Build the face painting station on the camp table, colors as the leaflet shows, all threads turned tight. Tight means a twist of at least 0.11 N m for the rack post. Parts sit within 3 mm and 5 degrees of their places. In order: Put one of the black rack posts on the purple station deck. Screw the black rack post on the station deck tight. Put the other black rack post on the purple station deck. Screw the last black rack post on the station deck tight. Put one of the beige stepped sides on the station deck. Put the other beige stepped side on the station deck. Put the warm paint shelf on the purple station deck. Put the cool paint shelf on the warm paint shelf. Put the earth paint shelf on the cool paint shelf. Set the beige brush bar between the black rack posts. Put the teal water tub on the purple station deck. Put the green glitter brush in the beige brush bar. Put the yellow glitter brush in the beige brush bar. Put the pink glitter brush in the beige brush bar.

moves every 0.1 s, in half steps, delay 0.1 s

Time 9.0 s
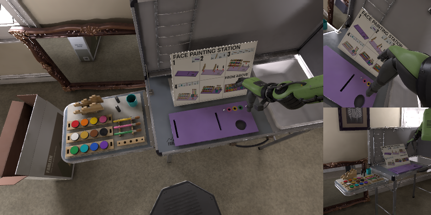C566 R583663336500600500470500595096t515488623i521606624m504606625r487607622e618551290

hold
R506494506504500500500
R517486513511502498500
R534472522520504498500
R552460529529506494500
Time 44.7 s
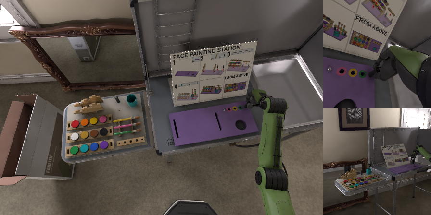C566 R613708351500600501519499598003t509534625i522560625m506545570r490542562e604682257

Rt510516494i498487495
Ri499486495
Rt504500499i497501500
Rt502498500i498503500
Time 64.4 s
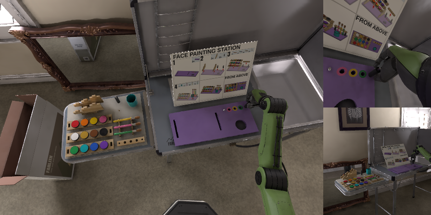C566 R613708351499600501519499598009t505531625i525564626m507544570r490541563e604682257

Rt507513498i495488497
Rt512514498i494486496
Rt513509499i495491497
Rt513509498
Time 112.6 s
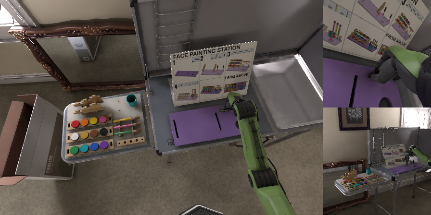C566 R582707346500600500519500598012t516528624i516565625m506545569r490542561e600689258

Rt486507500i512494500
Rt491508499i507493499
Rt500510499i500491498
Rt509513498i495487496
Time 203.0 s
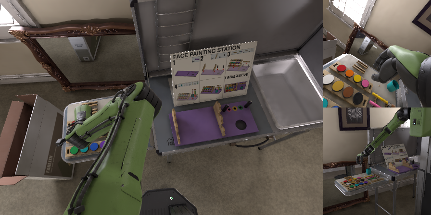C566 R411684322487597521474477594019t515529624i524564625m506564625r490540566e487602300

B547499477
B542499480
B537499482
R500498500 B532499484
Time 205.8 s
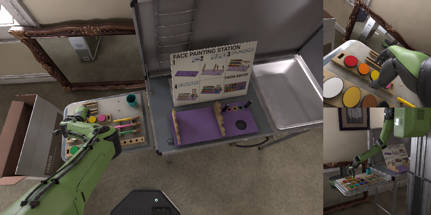C566 R395719332500600505482495598063t515508624i524586625m506586625r490540566e456631280

hold
hold
R490500511501502497500
R479500519
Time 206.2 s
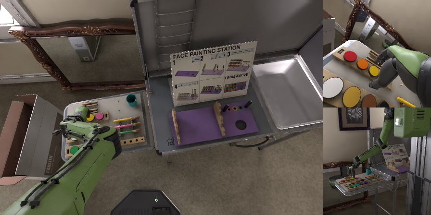C566 R395719333500600506482495598063t515508624i524586625m506586625r490540566e457631280

R470500525501502497500
R474500523501502497500
R483498515
R494498506
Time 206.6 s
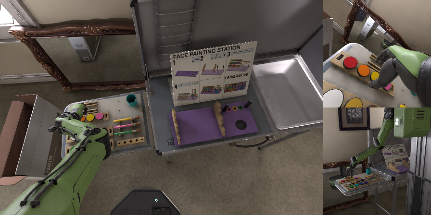C566 R389719337502600506483494598063t515508624i524586625m506586625r490540566e448632279

hold
hold
R500508500498500501500
R499520503
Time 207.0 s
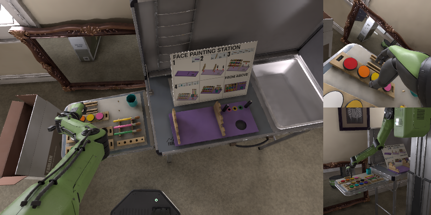C566 R389719338502600506483494598063t515508624i524586625m506586625r490540566e447633279

R499534503496498500500
R500540500494498501500
R500538500494500501500
R500528500497500502500
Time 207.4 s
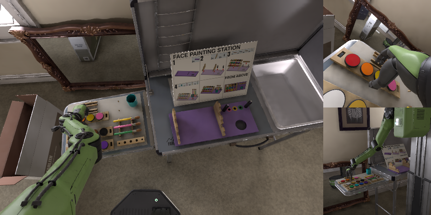C566 R389727338501600502482498598063t515508624i524586625m506586625r490540566e441634276

R500518500497500502500
R502512499
R502510496
Rm500499501
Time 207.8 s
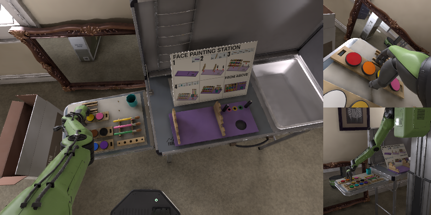C566 R389729338499600501483499598064t515508624i524586625m506586624r490540566e436634275

Ri499499500
hold
Rt500505500m500500501
Ri500499500
Rt500505500
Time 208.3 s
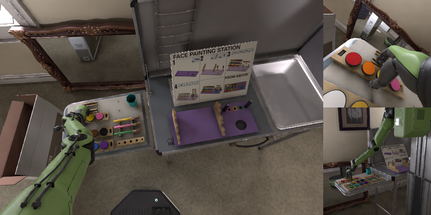C566 R389729338500600501482499598061t515510624i523586625m506586625r490540566e436634275

Rt500504500
Rt500504500
Rt500502500i500497500m500498500
Rt500506500i500495501m500496500r500500498
Rt500505500r500500497
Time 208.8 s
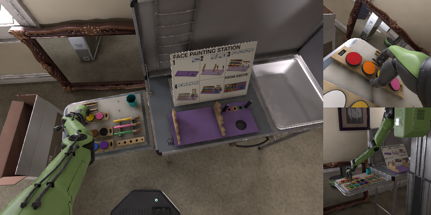C566 R389729338500600501482499598058t515514624i524586625m506586625r490540566e436634275

Ri499495500
Rr500501498
hold
Ri500496500m500497500
Rr500500499
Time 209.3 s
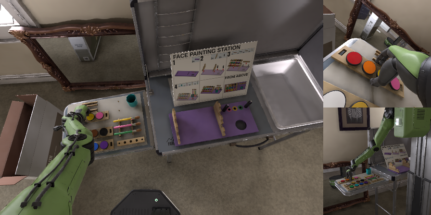C566 R389729338499600501482499598054t515515625i524585625m506585625r490541562e436634275

hold
hold
hold
hold
hold
hold
hold
hold
hold
Rt501503499
hold
hold
hold
hold
hold
hold
Rt500502500
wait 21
R503504493499500498500
R503496493501500497500
R503480493502500496500
R500464493504502495500t500505500i500494500m500495500
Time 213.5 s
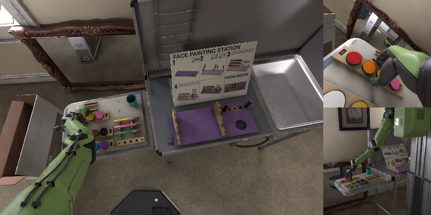C566 R389729338500600501482499598053t515517624i524584625m506584625r490541562e437634275

R499460494505502497500t500507500i500495500m500495500
R500466496504500500500t500508500i500495500m500495500r500500499
R501482497t500500501i500497500m500498500r500499504
Rt500501500i500495500m500496500
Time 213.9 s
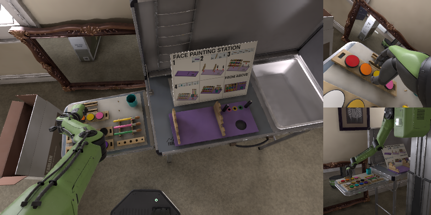C566 R389721337502600505483495598040t515523624i524577625m506578625r490541562e446633278

Rt500502500i500495500m500496500
Rt500504500i500495500m500496500
Ri500495500m500496500
R500498500t500503500i500495500m500496500
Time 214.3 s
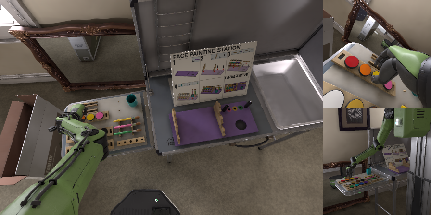C566 R389721337502600505483495598033t515525624i524572625m506574625r490540566e446633278

Rt500504500i500495500m500496500
Rt500501500i500498500m500499500
R500496500t499487500i500511500m500508500
R498488501502500499500t499479500i500520500m500516500
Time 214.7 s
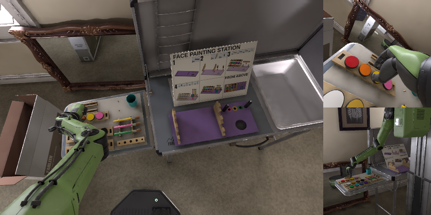C566 R389720337502600505483495598024t516529624i524566625m506569625r490540566e446633278

R498482501503500501500t500482500i500517500
R498480501503500501500
R498486501
hold
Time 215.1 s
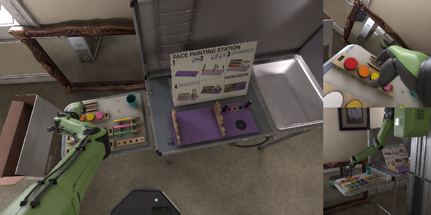C566 R389717337502600507483493598061t515509625i524585626m506585625r490540566e448632279

R500498500
R500498500500500500500
hold
R500506500
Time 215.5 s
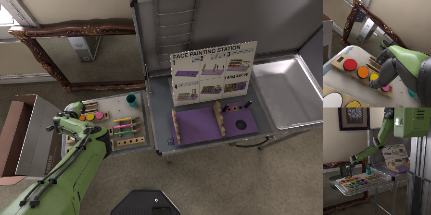C566 R389717338502600508483493598063t515508625i524586626m506585625r490540566e449632280

R499516503498500501500
R500528504496500500500
R501538506496500500500
R499540503494500501500
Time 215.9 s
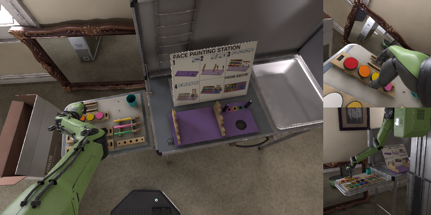C566 R389721338502600506483495598063t515508625i524586626m506585625r490540566e446633279

R498538501494500501500
R501530502496500500500
R501524502497500502500
R502516499
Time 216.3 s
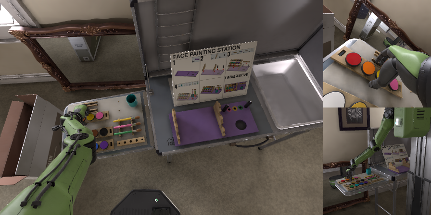C566 R389728339501600501483499599063t515508625i524585626m506585625r490540566e437634275

R502510499498500501500
R502512499i500502500m500501501
Rm500502501
hold
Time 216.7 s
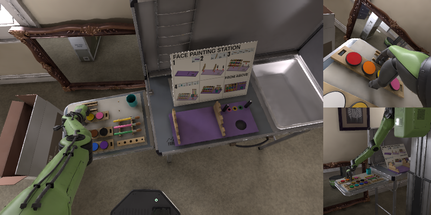C566 R389729339500600501483499598062t515508625i523584625m506584624r490540566e434634275

Ri500503500m501503501
Ri501502500m501502502
Rt500505500i500501500m500501501
R502512499i500501500
Ri500501500m500501500
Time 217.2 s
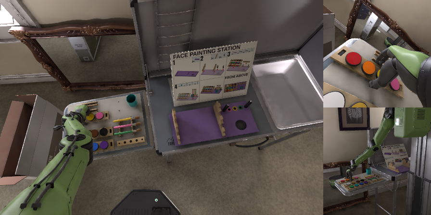C566 R389729339500600501483499598061t515509625i524584625m506584625r490540566e435634275

Rt500504500i500501500
Rt500504500i500501500
Rt500499500
Rt500505499i500497500m500497500
Rt500506499i500496500r500501498
Rt500507499i500496500m500497500
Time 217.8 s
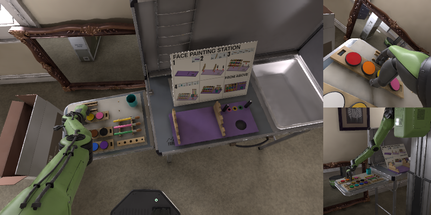C566 R389729339500600501483499598054t515513624i524583625m506583624r490540566e434634275

R500510496i500496500m500497501r500500497
Rt500507500r500500498
hold
hold
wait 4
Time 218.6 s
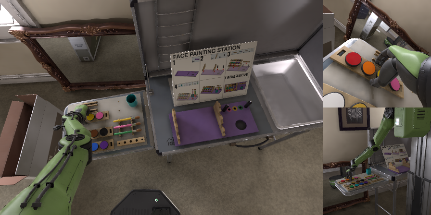C566 R389729339500600501483499599054t515514625i524582625m506582625r490541562e434634275

Rt501507500
hold
hold
Ri499496500
hold
Rm500497500
Ri500496500
hold
hold
hold
hold
hold
hold
Rt502507499
hold
hold
hold
hold
hold
Rt501506500
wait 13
R502506496
R502500496499500498500t502507500
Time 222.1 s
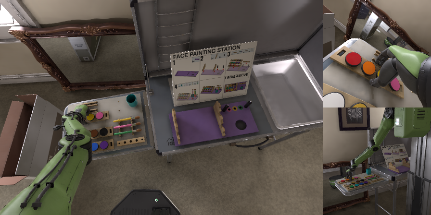C566 R389729339500600501483499599054t515514624i524582625m506582625r490541562e434634275

R502488496502500496500
R501468497504500495500t501506500
R501460497505500497500t499506499i500495500m500496500
R500462496506500499500t499507499i500494500m500495500r500500499
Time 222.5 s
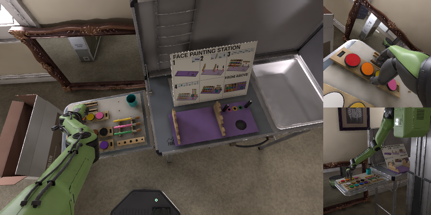C566 R389725339502600504483497598044t517520624i523579625m506579625r490541562e439634276

R502476496t499502500i500496500m500497500r500499504
Rt499502500i500495500m500495500
Rt499501500i500495500m500496500
R497500499t500503500i500495500m500496500
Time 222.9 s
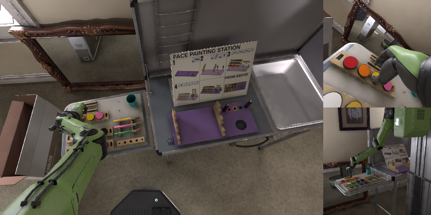C566 R389721339503600506483495598034t515524624i523572625m506574625r490540566e445633278

Ri500495500m500496500
Rt500503500i500495500m500496500
Rt500503500i500495500m500496500
Ri500495500m500496500
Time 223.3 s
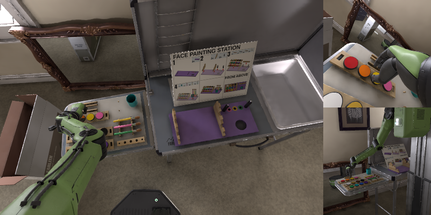C566 R389721338503600506483495598025t515527624i523566625m506569625r490540566e445633278

Rt500494500i500507500m500504500
R499492498t500485500i500517500m500514500
R499484498503500501500t500480500i500522500m500519500
R497478499
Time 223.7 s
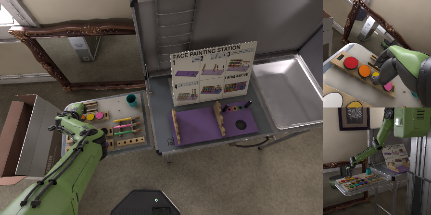C566 R389720338503600506483495598042t515519624i524575626m506576625r490540566e445633278

R500482500503500501500i500507500
R499488498
hold
hold
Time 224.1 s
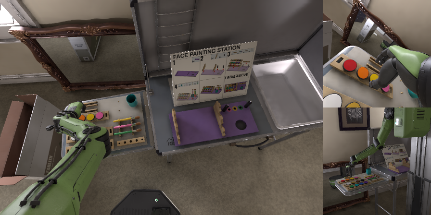C566 R389717338502600508483493598063t515508624i524586626m506586625r490540566e448632280

hold
hold
R500500500
R498500501
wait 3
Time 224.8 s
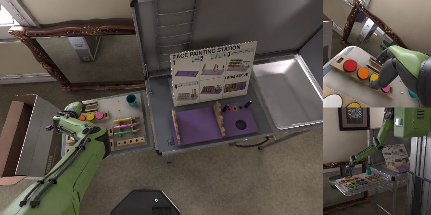C566 R388717338502600508483493598064t515507624i524586626m506586625r490540566e448632280

R501510502
R502522503497500499500
R502534503496500500500
R501540502494500501500
R502540499494500501500
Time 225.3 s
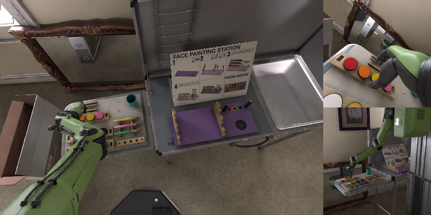C566 R389721339502600506483495598064t515507624i524586626m506586625r490540566e445633278

R502536499494500501500
R501526502497500502500
R500522500497500502500
R500514500
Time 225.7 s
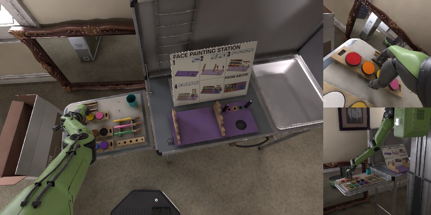C566 R389729339501600501483499599064t515507624i524586626m506586625r490540566e436634275

R502514499
hold
R502512499497500499500m500502501
Ri501503499
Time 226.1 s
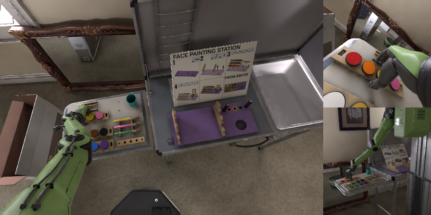C566 R389729339500600501483499598062t515507624i523584626m506584624r490540566e434634275

Ri501504500m500503502
Rt500506500i501501500m500501501
hold
R502514499t500506500
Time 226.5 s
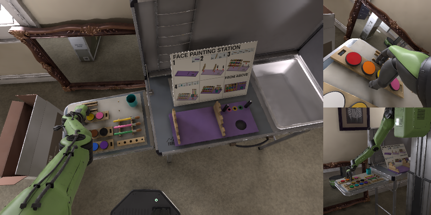C566 R389729339500600501482499598061t515508624i524584625m506584625r490540566e435634275

Rt500505500
Rt500500501i500501500
Rt500505500i500497500m500498500r500500499
Rt500507499i500496500m500497500r500501498
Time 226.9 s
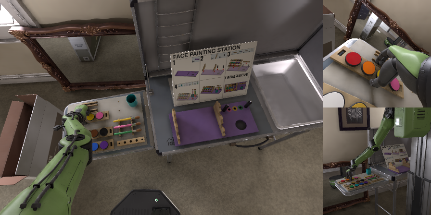C566 R389729339500600501482499598055t515513625i524583625m506583624r490540566e434634275

Rt500507499r500500497
R501512495r500500497
Rt500507500r500500498
Rr500501499
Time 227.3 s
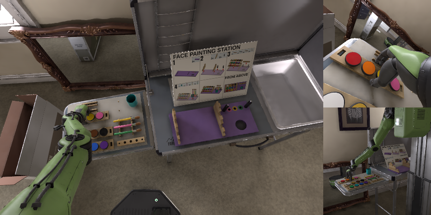C566 R389729339500600501483499598054t515514624i524582625m506582624r490540563e434634275

Rt501507500i500496500
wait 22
Ri499496500
hold
hold
Ri500496500
hold
hold
hold
hold
hold
hold
hold
hold
hold
hold
hold
hold
hold
R502506496499500498500
R502498496501500497500
R501482497502500496500t502506499
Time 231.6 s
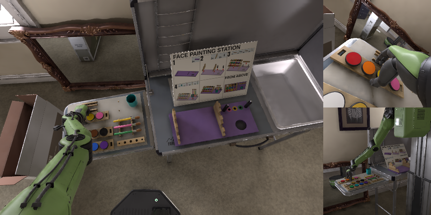C566 R389729339500600501483499598054t515514624i524583625m506583625r490541562e434634275

R501464497504500495500m500497500
R501458497505500497500t500506499i500495500m500496500
R501466495504500500500t499506500i500495500m500495500r500500499
R501482497t499500501i500497500m500498501r500499504
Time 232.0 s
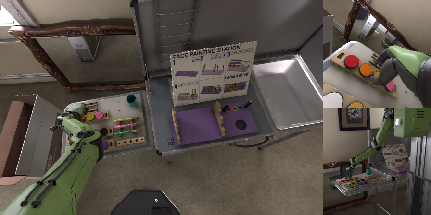C566 R389722339502600505483496598041t516522623i524577625m506578625r490541562e442634277

Rt499501501i500495500m500496501
Rt499501500i500495500m500496500
Rt500503500m500495500
Rt500503500i500495500m500495500
